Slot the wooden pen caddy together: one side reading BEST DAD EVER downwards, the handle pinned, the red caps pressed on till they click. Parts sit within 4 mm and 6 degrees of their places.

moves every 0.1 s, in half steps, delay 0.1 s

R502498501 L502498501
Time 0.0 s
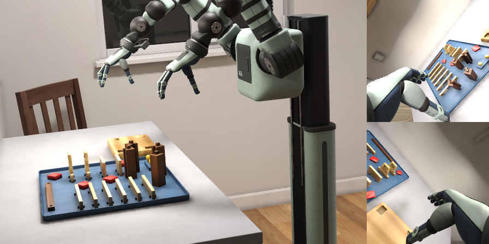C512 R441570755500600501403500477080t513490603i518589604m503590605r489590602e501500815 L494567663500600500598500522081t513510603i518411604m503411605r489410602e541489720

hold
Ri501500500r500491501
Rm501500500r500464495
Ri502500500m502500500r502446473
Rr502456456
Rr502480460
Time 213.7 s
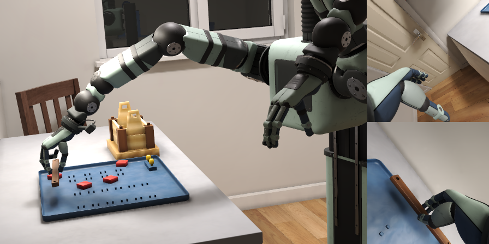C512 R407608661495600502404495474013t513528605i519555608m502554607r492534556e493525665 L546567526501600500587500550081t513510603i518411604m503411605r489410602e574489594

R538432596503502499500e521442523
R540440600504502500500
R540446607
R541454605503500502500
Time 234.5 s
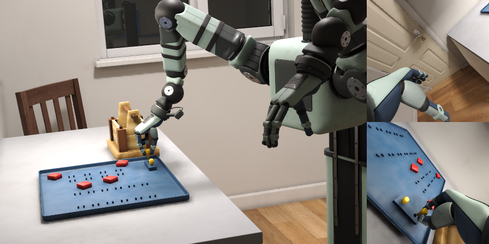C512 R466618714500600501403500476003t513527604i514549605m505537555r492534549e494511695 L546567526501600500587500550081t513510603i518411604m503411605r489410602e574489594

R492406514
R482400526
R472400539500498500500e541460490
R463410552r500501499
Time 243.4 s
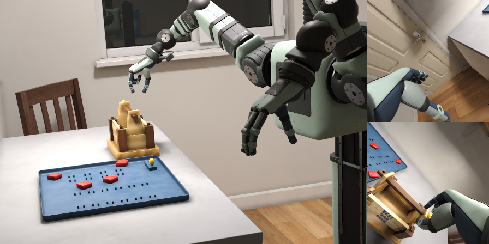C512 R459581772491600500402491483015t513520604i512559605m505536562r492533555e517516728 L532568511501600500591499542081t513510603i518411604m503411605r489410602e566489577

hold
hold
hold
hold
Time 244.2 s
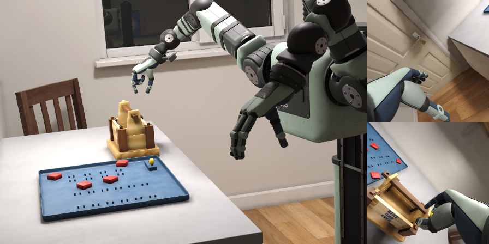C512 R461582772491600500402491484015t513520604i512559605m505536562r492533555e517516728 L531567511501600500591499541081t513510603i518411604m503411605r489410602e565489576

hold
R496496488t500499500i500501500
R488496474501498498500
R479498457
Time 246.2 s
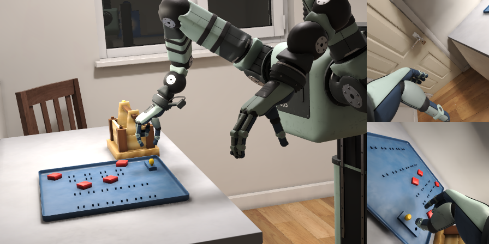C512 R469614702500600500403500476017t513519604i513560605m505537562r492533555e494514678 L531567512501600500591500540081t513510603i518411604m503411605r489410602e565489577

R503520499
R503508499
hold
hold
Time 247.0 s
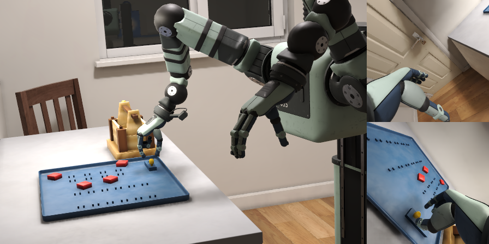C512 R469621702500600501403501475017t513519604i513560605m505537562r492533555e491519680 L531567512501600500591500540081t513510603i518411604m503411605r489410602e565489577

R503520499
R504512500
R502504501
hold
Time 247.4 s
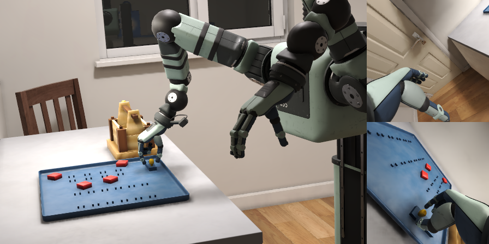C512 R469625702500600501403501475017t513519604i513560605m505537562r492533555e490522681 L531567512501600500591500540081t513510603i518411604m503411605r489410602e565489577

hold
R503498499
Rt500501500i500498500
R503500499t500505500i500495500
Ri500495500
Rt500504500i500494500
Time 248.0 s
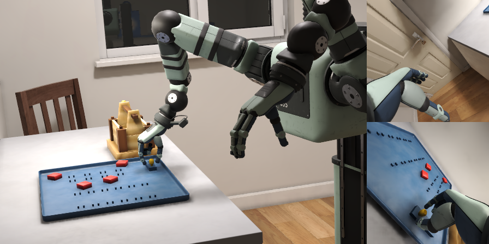C512 R469625702500600501403500475013t513521604i513557605m505537562r492533555e490522681 L531567512501600500591500540081t513510603i518411604m503411605r489410602e565489577

Rt500504500i501494500
Ri501494500
Rt500503500i501494500
Rt500504500i501494500
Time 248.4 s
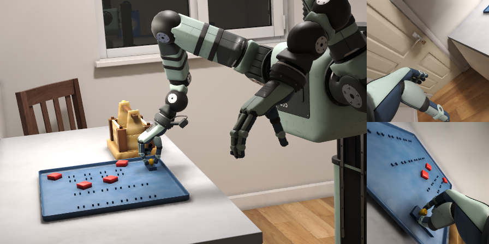C512 R469625702500600501403501475006t513525604i513551606m505537562r492533555e490522681 L531567512501600500591500540081t513510603i518411604m503411605r489410602e565489577

Rt500503499i500496498
Rt501507498i501493497m500500498r500501499
Rt501510497i501491496m500500497r500500497
hold
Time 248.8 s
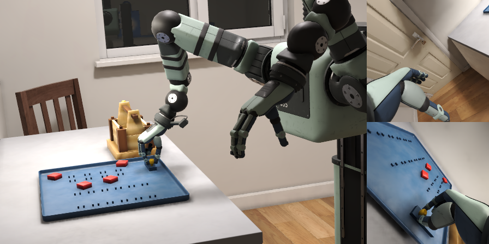C512 R469625702500600501403500475004t513526604i513549605m505537561r492534554e490522681 L531567512501600500591500540081t513510603i518411604m503411605r489410602e565489577

Rt501511497i502490497m500500497r500500498
Rm500500497r500500498
R503494499r500500498
R503486499i501489496m500500497r500500498
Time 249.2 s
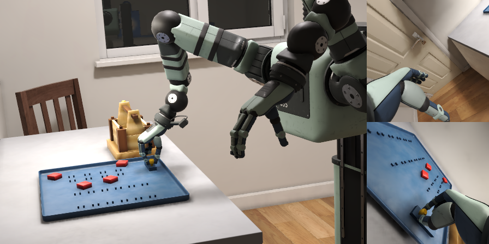C512 R469625702500600501403501475003t513527604i514549606m506537558r492534551e490522681 L531567512501600500591500540081t513510603i518411604m503411605r489410602e565489577

R503478499t501511497r500500498
R501464503m500500498r500500498
R499448506m500500498r500501498e518468478
R489430514
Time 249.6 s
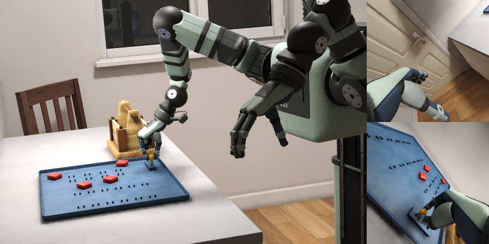C512 R469619703500600501403500475003t513527604i513548605m506537555r492534549e493516679 L531567512501600500591500540081t513510603i518411604m503411605r489410602e566489577

R476418528
R466414545m500501498r500501499
R459418559
R457430570499498497500
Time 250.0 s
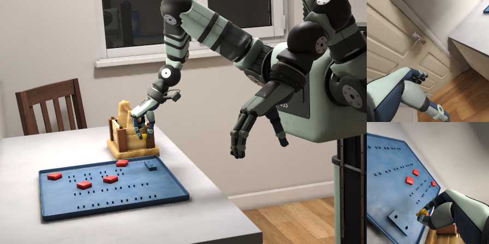C512 R462602710500600501403500475004t513527604i513548605m506538553r492535548e500507679 L531567512501600500591500540081t513510603i518411604m503411605r489410602e566489577

R462438577
R471446578
R484456572500498500500
R496470563e517498557
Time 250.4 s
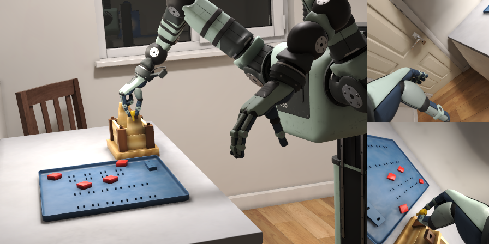C512 R454589728502600500403502474004t513527604i513548605m506538552r492536547e503505693 L531567512501600500591500540081t513510603i518411604m503411605r489410602e566489577

R506488551e516500550
R508502533e508504533
R504512512
R502512501
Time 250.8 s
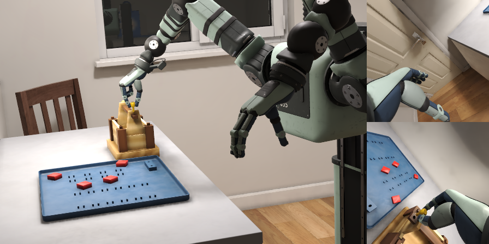C512 R455587737502600500404502473004t513527604i513548605m506538552r492536547e505506700 L531566512500600500591500540081t513510603i518411604m503411605r489410602e565489577

hold
hold
hold
hold
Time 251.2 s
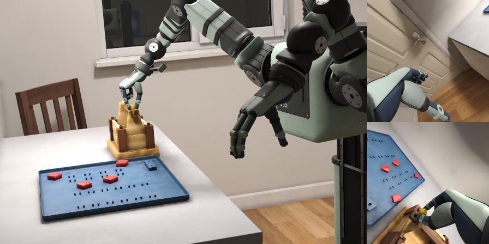C512 R455589737502600500404502473004t513527604i513548605m506538552r492536547e505506701 L531567512501600500591500540081t513510603i518411604m503411605r489410602e565489577

R503498499501500498500
hold
hold
hold
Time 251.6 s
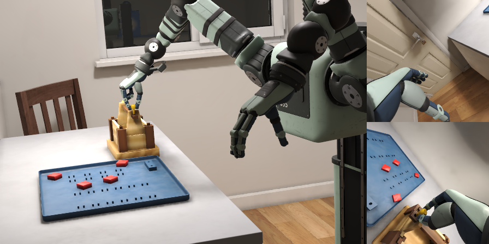C512 R455589737503600500404503473004t513527604i513548605m506538552r492536547e505507700 L531567512501600500591500540081t513510603i518411604m503411605r489410602e565489577

hold
hold
R507498500495500509500
R512498500492500514500
R509500501494500510500
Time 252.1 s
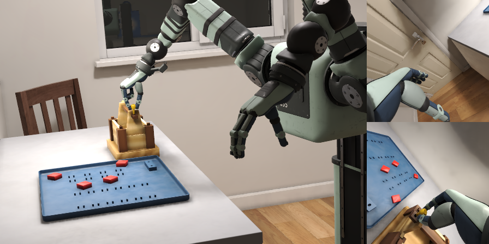C512 R456589737498600497404497473004t513527604i513548605m506538552r492536547e506506703 L530567512501600500591500540081t513510603i518411604m503411605r489410602e565489577

R502502501
R501504498
R502506497
R503504499
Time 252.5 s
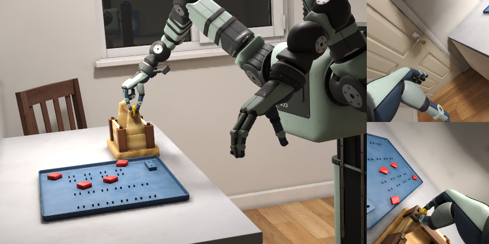C512 R456590737496600496404495473004t513527604i513548605m506538552r492536547e506507704 L531567512501600500591500540081t513510603i518411604m503411605r489410602e565489577

hold
hold
R503498499
hold
hold
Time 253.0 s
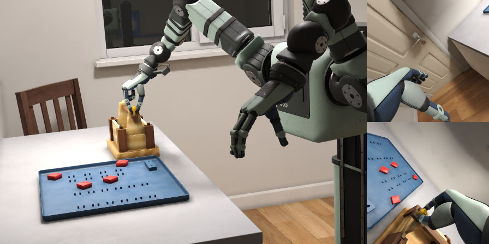C512 R456590738496600496404495473004t513527604i513548605m506538552r492536547e506507704 L531567512501600500591500540081t513510603i518411604m503411605r489410602e565489577

R504506498
R504514498
R503512499
R503508499
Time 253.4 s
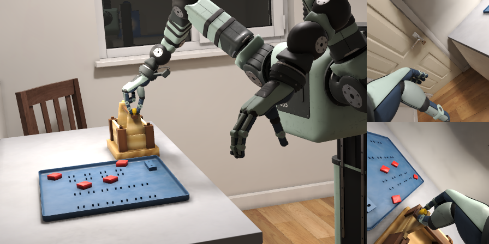C512 R456593738496600496404495473004t513527604i513548605m506538552r492536547e505508704 L531567512501600500591500540081t513510603i518411604m503411605r489410602e565489577

R503504499
hold
hold
Rt500506498i501495498
Rt501500500i500499500
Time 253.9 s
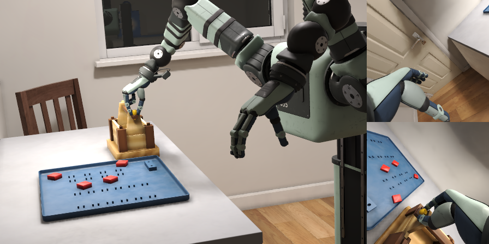C512 R456594738496600496404495473004t513526604i513549605m506538552r492536547e505508705 L531567512501600500591500540081t513510603i518411604m503411605r489410602e565489577

Rt500499500i500501500
hold
Rt500499500i500501500
Rt500499500i500501500
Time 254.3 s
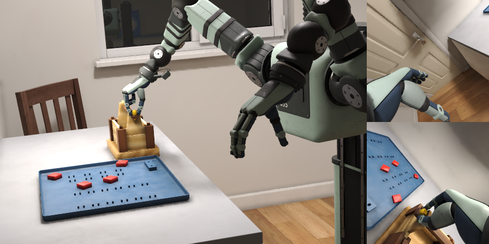C512 R456594738496600496404495473007t513525604i513550606m506538552r492536547e505509705 L531567512501600500591500540081t513510603i518411604m503411605r489410602e565489577

Rt500495500i499505500m500500501
Rt500493500i499510499m500500502r500499504
Rt500495500i500508500m500499506r500498505
Rt500499500i500504500m500499504r500499506
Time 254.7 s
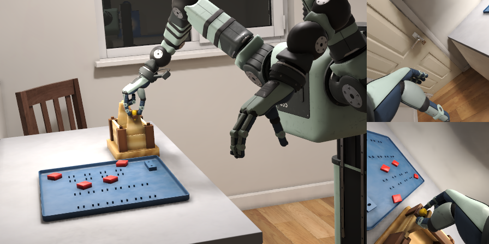C512 R456594738496600496404495473016t513519605i512558605m506538555r492534550e505509705 L531567512501600500591500540081t513510603i518411604m503411605r489410602e565489577

Rm500499506r500499505
Rm500500505r500500503
R503490499m500500502
R503480499m500500502r500500501
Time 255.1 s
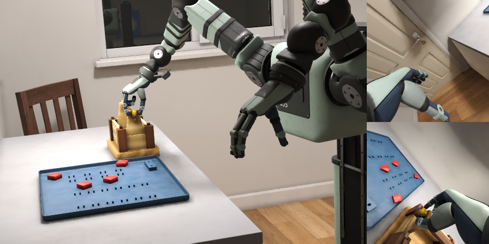C512 R456593738496600496404495473015t513520605i513559605m506537561r492534555e505508705 L531567512501600500591500540081t513510603i518411604m503411605r489410602e565489577

R503468499
R503458499
R504464498
hold
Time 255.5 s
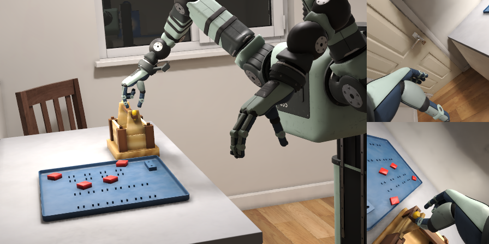C512 R456586737496600496404495473015t513520605i513559605m506536562r492534556e507505703 L531567512501600500591500540081t513510603i518411604m503411605r489410602e565489577

R503496499
hold
hold
R503498499
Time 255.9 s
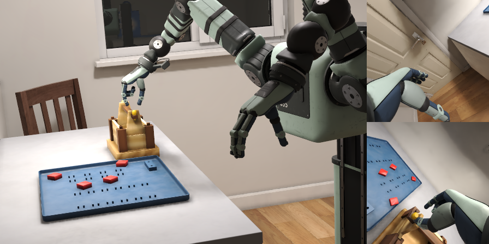C512 R456586738496600496404495473015t513520605i513559605m506536562r492534556e508505703 L531567512501600500591500540081t513510603i518411604m503411605r489410602e565489577

hold
Rt499497501i500504501m499500504
Rt499488502i500514502m499504520
Rt500478500i503523500m498523536
Rt500474498i506523498m498542538
Rt500480497i507517497m500543523
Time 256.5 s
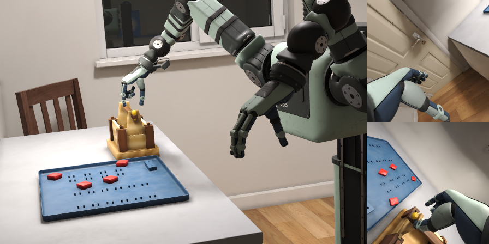C512 R456586738496600496404495473044t512505606i514576607m503546591r492534556e508505703 L531567512501600500591500540081t513510603i518411604m503411605r489410602e565489577

Rm502531508
Rt500496499m502518500
hold
R501498498t500501500i500498500m501498499
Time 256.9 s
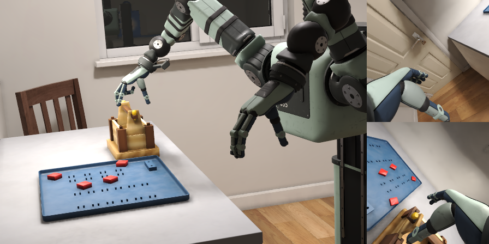C512 R456586738496600496404495473080t512490603i520589604m505587606r492534556e508505703 L531567512501600500591500540081t513510603i518411604m503411605r489410602e565489577

R497500493500504500500t500505501i500495501m500491500
R489502487503508499500t500508501i500492501m500488500
R478506475507516500500t500510501i500491501m500489501
R468514460510524499500t500511500i500490500m500489500
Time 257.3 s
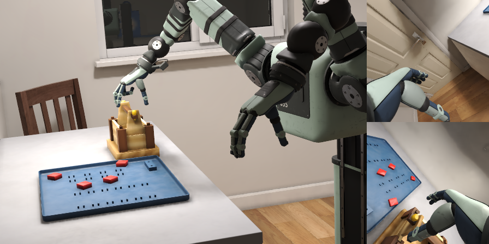C512 R454586736496600498403496478072t512496604i520582605m505578605r492534556e506504697 L531567512501600499591500540081t513510603i518411604m503411605r489410602e565489577

R465532443513534498500t500511500i500489500m500489500
R466552432515538498500t500511500i500490500m500495500
R476572432514536497500t500505500i500496500m500496500
R487586441512532496500t500504500i500496500
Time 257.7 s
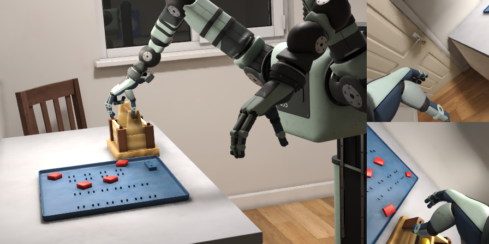C512 R446595724499600509400499503047t512509605i520570606m505568605r492534556e498509674 L531567512501600500591500540081t513510603i518411604m503411605r489410602e565489577

R496588460508522498500t501500500i500500499m500499500
R500582477506514499500t500505500i500497500m500497500r500500499e472560457
R503570488t500501500i500499500m500499500r500501500e474554477
R501554494500502500500r500501500e479542492
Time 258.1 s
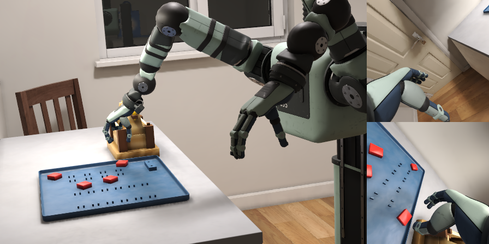C512 R445614716503599515402500518042t513512605i520568605m505565605r492534555e492521663 L531567512501600500591500540081t513510603i518411604m503411605r489410602e566489577

R501536498t500501500i500498500r500500501
R503522499t500501500
R503508499
hold
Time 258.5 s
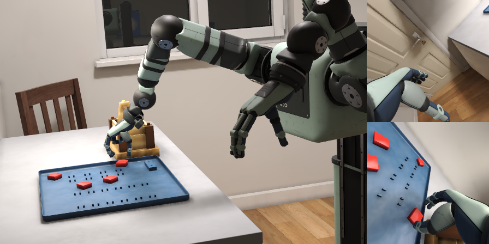C512 R445622715503599515402500518040t513513605i520566605m505565605r492534556e490525663 L531567512501600500591500540081t513510603i518411604m503411605r489410602e566489577

hold
R501508503502502501500
R500518504502504501500
R500524504502504501500
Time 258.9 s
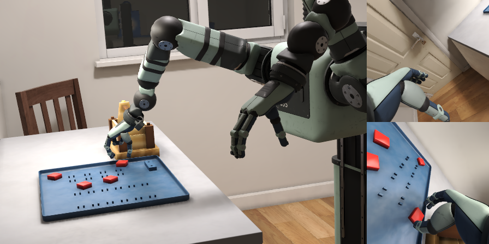C512 R444623716503599515402500519040t513513605i520565605m505565605r492534556e490527663 L531567512501600500591500540081t513510603i518411604m503411605r489410602e566489577

R502528504
R504522500
R503512499
hold
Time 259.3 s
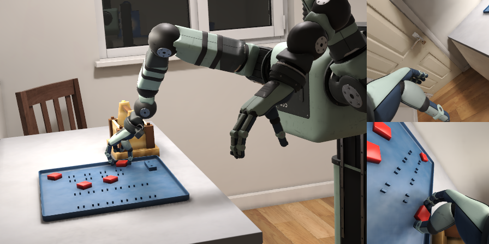C512 R444628716503599516402499521040t513513605i520565605m505565605r492534556e488530663 L531567512501600500591500540081t513510603i518411604m503411605r489410602e566489577

R503500499
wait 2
Rt500502500i500499500m500498500
R503502499t500505500i500495500m500495500
Rm500495500
Rt500505500m500495500
